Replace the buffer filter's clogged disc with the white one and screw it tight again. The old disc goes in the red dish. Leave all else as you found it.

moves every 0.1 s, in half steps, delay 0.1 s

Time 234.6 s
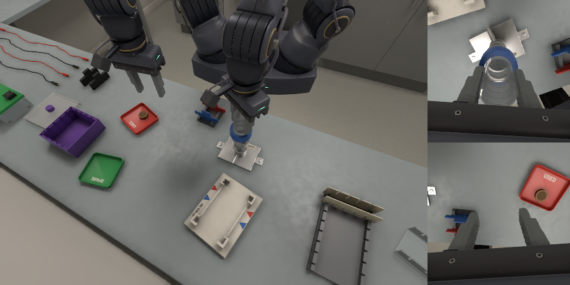C558 R456599353500600500406500534053e466506423 L514609330500600500449500586040e547513390

hold
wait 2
L502502502
L502506502
L502510502
L500510502
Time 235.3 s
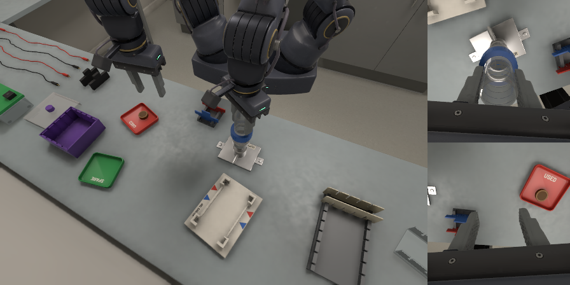C558 R456599353500600500406500534053e466506423 L514610330500600500449500586040e547513390

L500510500
L502510500
L502512502
L502512502
L502510502
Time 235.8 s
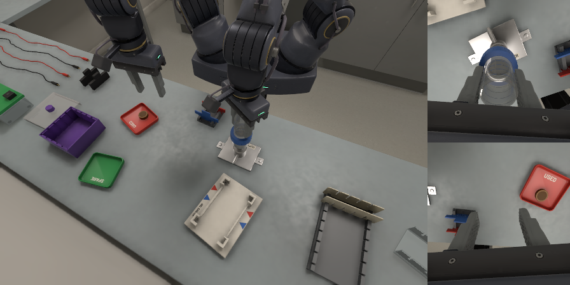C558 R456599353500600500406500534053e466506423 L514613329500600500449500586040e545514389

L502510502
L500510502
L500504502498500500500
hold
hold
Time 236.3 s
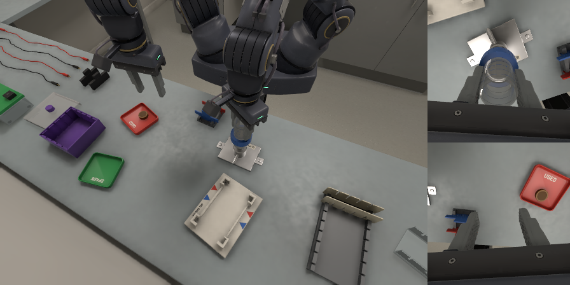C558 R456599353500600500406500534053e466506423 L514616329500600500449500586040e544515388

hold
R502500502 L502500502500500500528
hold
hold
R502498502
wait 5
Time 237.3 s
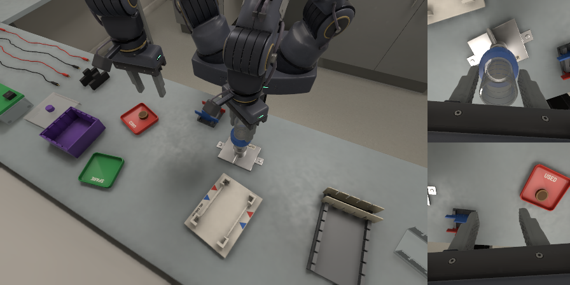C558 R456599353500600500406500534053e466506423 L514616329500600500449500586060e544515388

hold
L500500502
L500506502500496502500
L502514502500492502500
L502524502500488500500
L502526502500486500500
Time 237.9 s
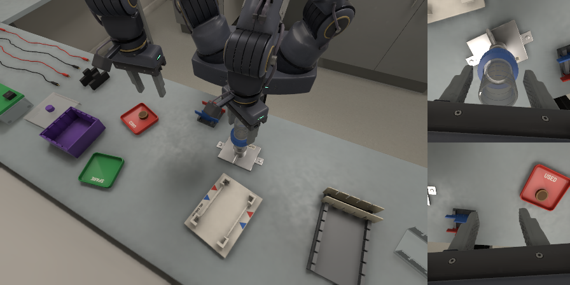C558 R456599353500600500406500534053e466506423 L514617329500600500446500584068e544515388

L502522502500488500500
L502514502
L502506502
hold
hold
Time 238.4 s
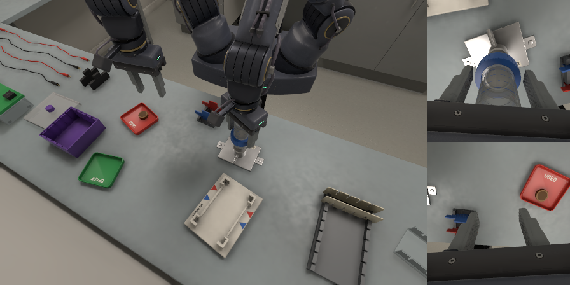C558 R456599353500600500406500534053e466506423 L514622330500600500440500580068e541517387

L502498502500498500460
L500498502500498500460
L500500500500500500460
hold
L502498502500500500460
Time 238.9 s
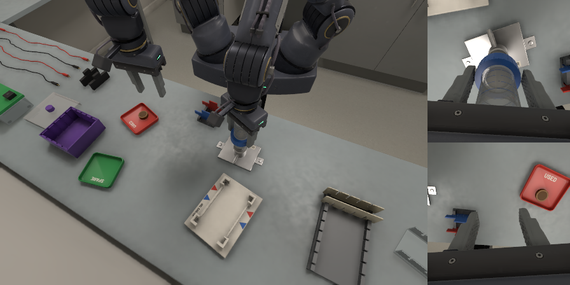C558 R456599353500600500406500534053e466506423 L514622329500600500440500580058e541517387

L503498504500500500490
L503498504500500500490
L503498504500500500490
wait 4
L503500504
L503500504500502500500
L503500504500516500500
L503502504500534500500
L503502504500556500500
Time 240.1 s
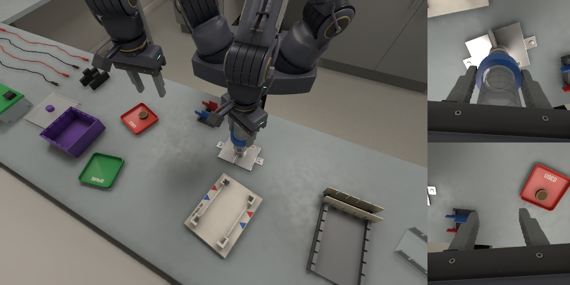C558 R456599353500600500406500534053e466506423 L514622329500600500443500582057e541517387

L503502504500576500500
L503502504500596500500
L502502502500610500500
L502502502500616500500
L502502502500618500500
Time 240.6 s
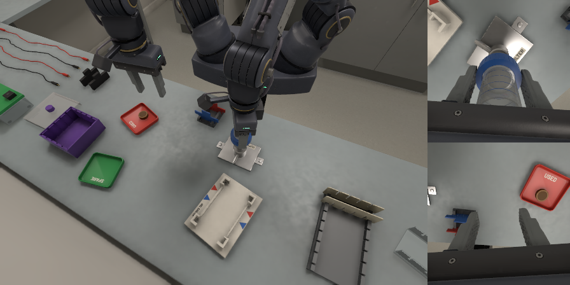C558 R456599353500600500406500534053e466506423 L514622329500600500499500600057e548515381

L502502502500616500500
L502502502500616500500
L502502502500616500500
L502502500500618500500
L500502500502618500500
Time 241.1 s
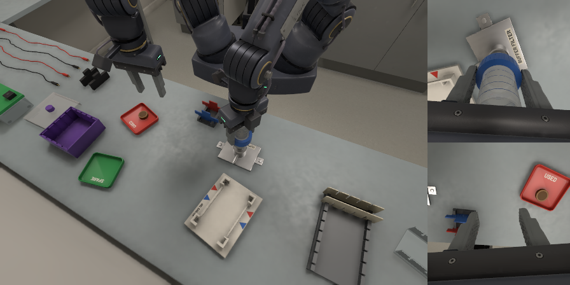C558 R456599353500600500406500534053e466506423 L514622330500600500590500545057e557515374

L500502500500618500500
L500502500500616500500
L500502500500618500500
L500502500500618500500
L500502500500618500500
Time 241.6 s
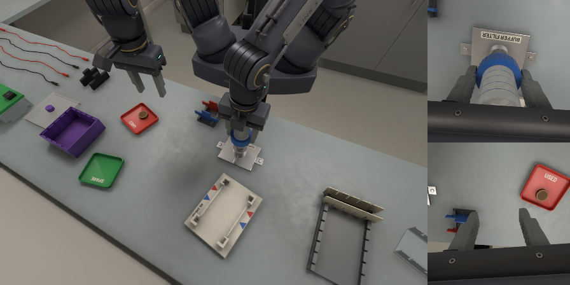C558 R456599353500600500406500534053e467506423 L515622330500600500590500456057e565516366

L498502500500618500500
L498502500500618500500
L498502500500620500500
L498502502500620502500
L498502502500618502500
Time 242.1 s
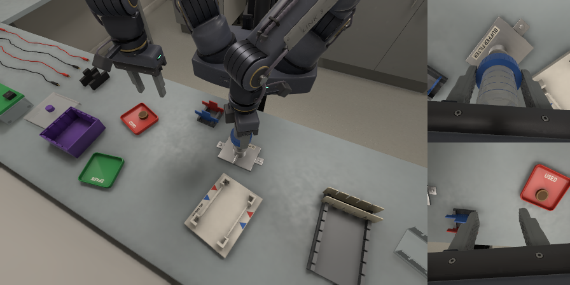C558 R456599353500600500406500534053e467506423 L515622329501600500498500400057e571519360

L498502502500616500500
L498502502500618500500
L498502502500620500500
L498502502502618500500
L499502504502618500500
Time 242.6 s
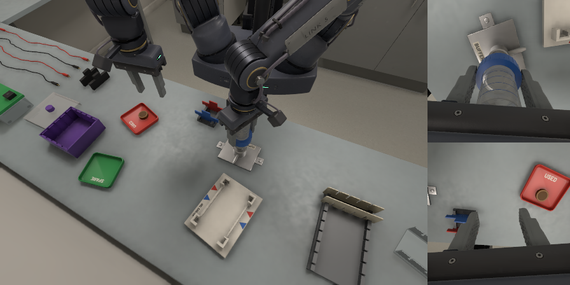C558 R456599353500600500406500534053e466506423 L515623329501600499414500449057e577523354

L499502504500616500500
L499502504500618500500
L501502504502620500500
L501502504502616500500
L501502504500608500500
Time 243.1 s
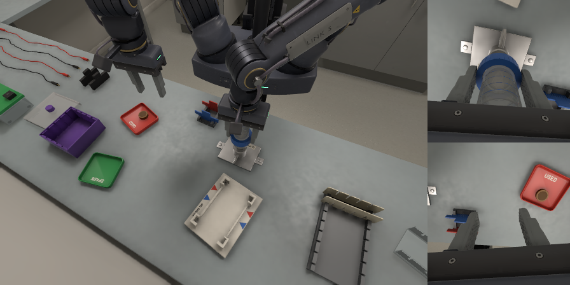C558 R456599353500600500406500534053e466506423 L514623329500600499412500548057e582528348

L501502504500596500500
L501500504500558500500
L500500502500526500500
hold
hold
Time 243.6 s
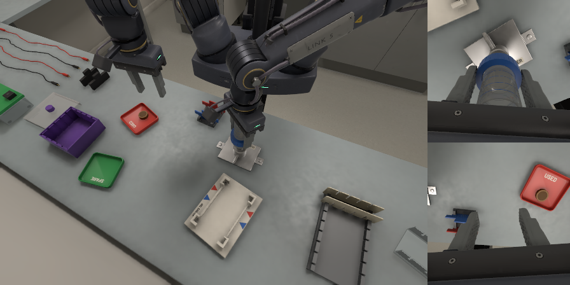C558 R456599353500600500406500534053e466506423 L514623329500600500458500591057e585532345

hold
hold
L502500502500500500510
L502500502500500500509
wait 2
L500498502500480500500
L500498502500446500500
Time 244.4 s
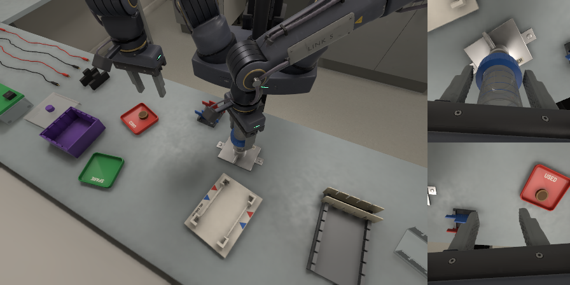C558 R456599353500600500406500534053e466506423 L514623329500600500458500591067e585532345

L500496502500414500500
L500496502500394500500
L500498502500384500500
L500500502500384500500
L502500502500382500500
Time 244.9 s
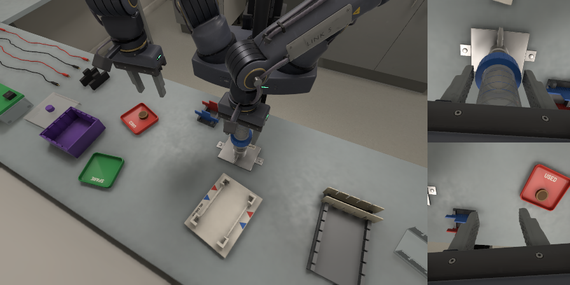C558 R456599353500600500406500534053e466506423 L514623329500600500408500539066e581528349

L502498502500384500500
L502498502500380498500
L500498502500380498500
L500498502500382500500
L500498502498382500500
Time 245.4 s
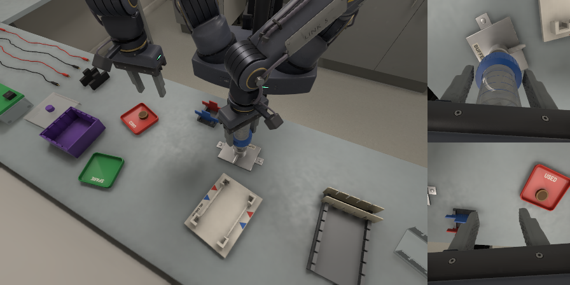C558 R456599353500600500406500534053e466506423 L514623329501600500420501440066e576523355

L502500502500382500500
L500500502500380500500
L502498502500384500500
L502498502500384500500
L502498502500382500500
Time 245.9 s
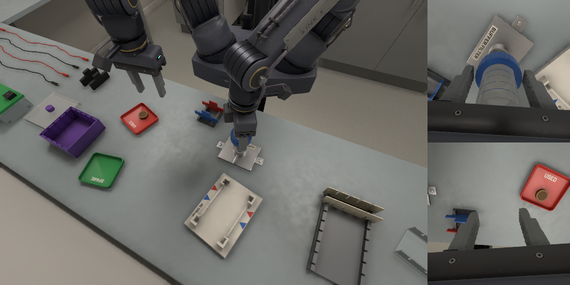C558 R456599353500600500406500534053e466506423 L514623329500600500511500401066e570519361

L500500502500380500500
L500498502500380500500
L500500502500382500500
L500498502500382500500
L502500502500382500500
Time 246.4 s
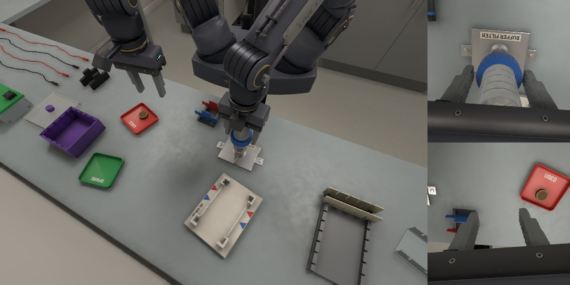C558 R456599353500600500406500534053e466506423 L514623329500600500591500460066e564516367

L502498502500384500500
L502498502500384500500
L500498502500382500500
L500500502500380500500
L500500502500382500500
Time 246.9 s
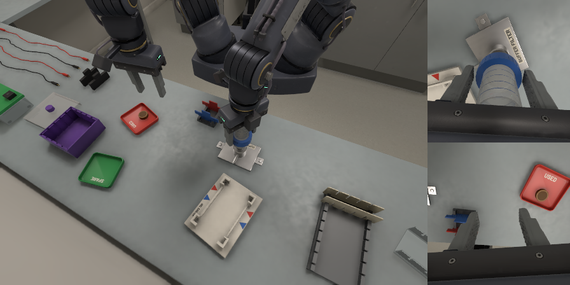C558 R456599353500600500406500534053e466506423 L514623329500600500581500559066e556515375

L502498502500382500500
L502498502500382500500
L502498500500384500500
L500500502500386500500
L500500502500398498500
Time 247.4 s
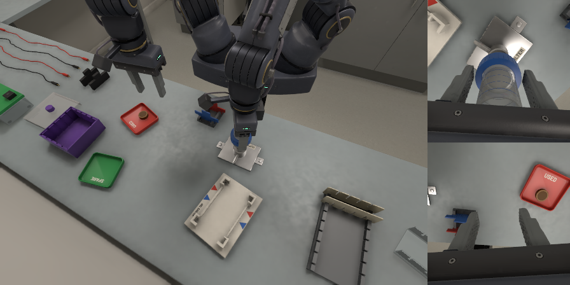C558 R456599353500600500406500534053e466506423 L514623329499600500490500599066e547516382

L502500502500424498500
L502498500500462500500
L502498502
hold
L502500502498500500460
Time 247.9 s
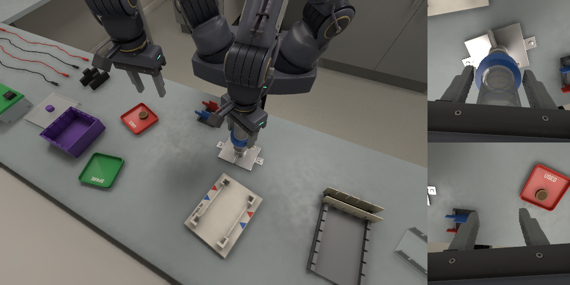C558 R456599353500600500406500534053e466506423 L514623329500600500439500580066e541517387

L502498502498500500460
L502498502500500500460
hold
hold
L500500502500502500460
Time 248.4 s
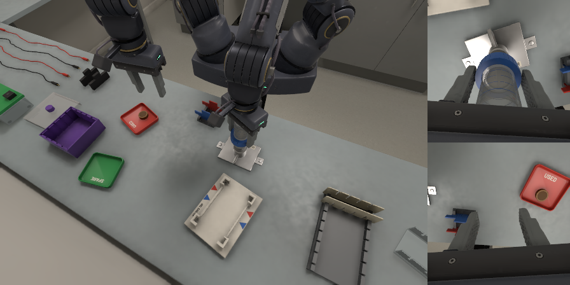C558 R456599353500600500406500534053e466506423 L514622329500600500439500580061e541517387

L500500502500500500490
L500500502500500500490
L500500502500520500490
L500500502500556500500
L500500502500588500500
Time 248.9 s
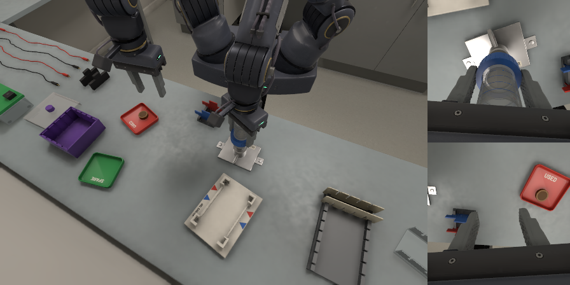C558 R456599353500600500406500534053e466506423 L514623329500600500443500582056e541517386

L500500502500606500500
L500500502500614500500
L500500502500618500500
L500500502500620500500
L500500502500618500500
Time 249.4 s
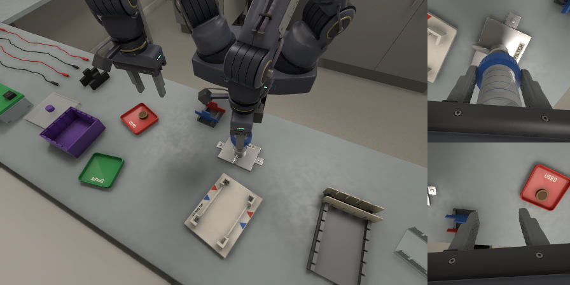C558 R456599353500600500406500534053e466506423 L514623329500600500530500595056e550515379

L500500502500616500500
L500500502500618500500
L500500502500618500500
L500500502500616500500
L500500502502616500500
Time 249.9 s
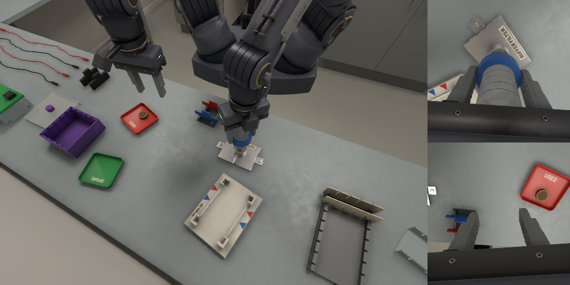C558 R456599353500600500406500534053e466506423 L514623329500600500598500522056e559515372

L500500502502620500500
L500500502500618500500
L500500502500618500500
L500500502502618500500
L500500502500620500500
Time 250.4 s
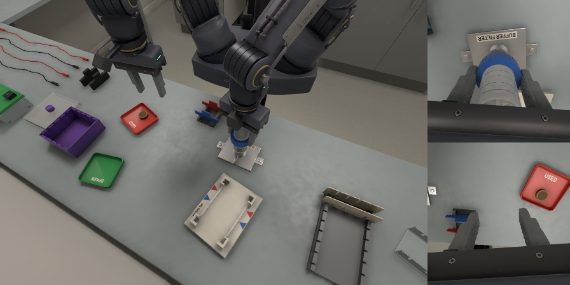C558 R456599353500600500406500534053e466506423 L515623329500600500569500428056e566517365

L500500502500620500500
L500500502500618500500
L500500502500618500500
L500500502500618500500
L500500502500618500500
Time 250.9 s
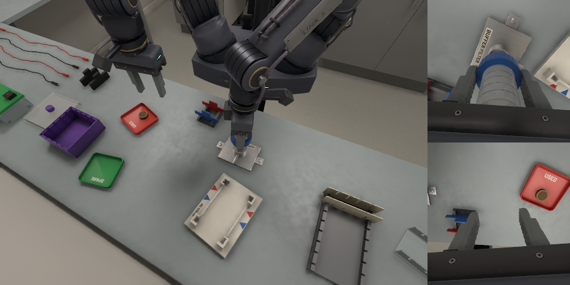C558 R456599353500600500406500534053e466506423 L515623329500600500471500404056e573520358

L500500502500616500500
L500500502500620500500
L500500502500618500500
L500500502500620500500
L500500502500620500500
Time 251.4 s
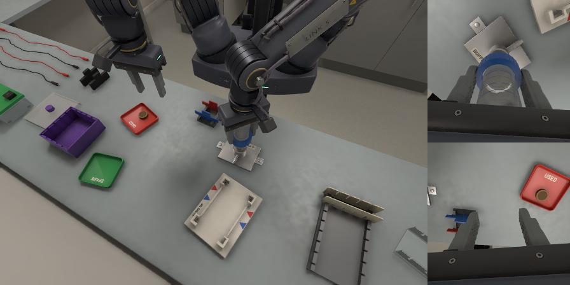C558 R456599353500600500406500534053e466506423 L514623329500600500403500476056e578525352

L500500502500618500500
L500500502500618500500
L500500502500614500500
L500500502500602500500
L500500502500578500500
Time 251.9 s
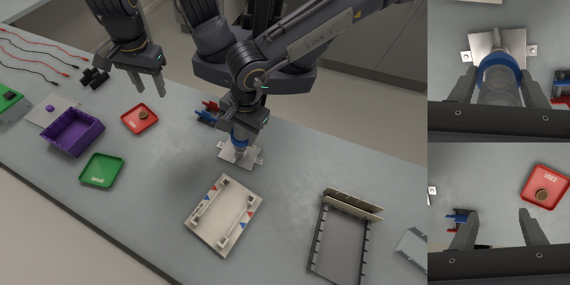C558 R456599353500600500406500534053e466506423 L514623329500600500429500571056e583530346

L500500502500540500500
hold
hold
L500500502500500500510
hold
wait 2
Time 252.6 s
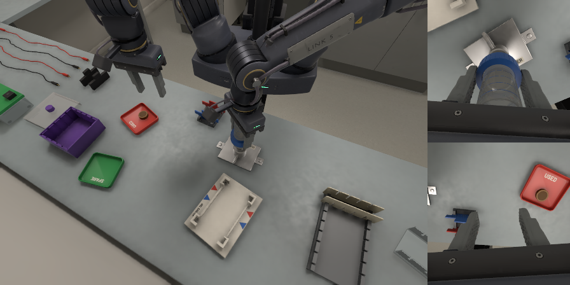C558 R456599353500600500406500534053e466506423 L514623329500600500459500591056e585533345

hold
hold
L500498502500494500500
L500498502500462500500
L502498502500428500500
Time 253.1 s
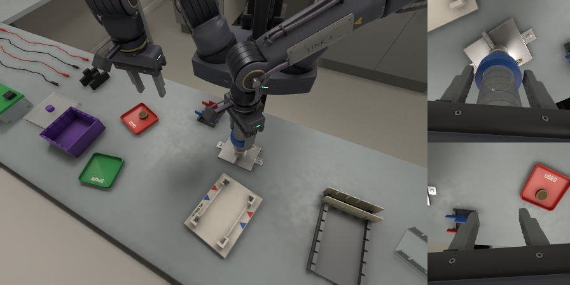C558 R456599353500600500406500534053e466506423 L514623329500600500458500591066e584533345

L502498502500402500500
L502498502500392500500
L500498502500386500500
L500498502500388500500
L500498502500388500500
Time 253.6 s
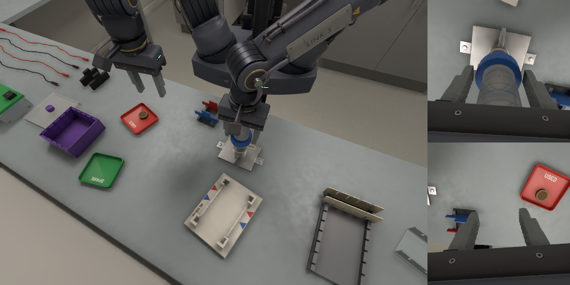C558 R456599353500600500406500534053e466506423 L514623329500600500405500531066e581527349

L502500502500384498500
L502498500500386498500
L500498502500386500500
L500498502498388500500
L502500502500388500500
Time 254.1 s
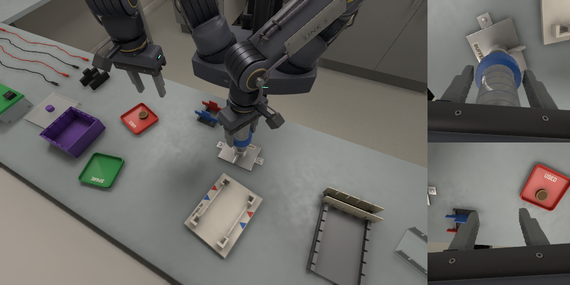C558 R456599353500600500406500534053e466506423 L514623329500600500423500436066e576523355

L502498502500386500500
L502498502500384500500
L500498502500388500500
L500500502500386500500
L500500502500386500500
